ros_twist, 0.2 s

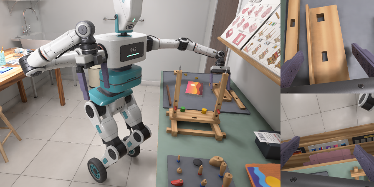R 313 -394 1009, 14 3 -99, -26 97 0, 128. L 525 550 791, 35 -46 -82, -79 -61 0, 113. Base. Camera 961 -850 1379, -59 68 -44, 74 67 3

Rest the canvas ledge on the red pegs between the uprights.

right_twist: {linear: {x: 0.000, y: 0.000, z: 0.000}, angular: {x: 0.00, y: 0.00, z: 0.00}}
right_gripper: {position: 0.128}
left_twist: {linear: {x: 0.000, y: 0.004, z: -0.060}, angular: {x: 0.00, y: 0.00, z: 0.00}}
left_gripper: {position: 0.113}
cmd_vel: {linear: {x: 0.000, y: 0.000}, angular: {z: 0.00}}
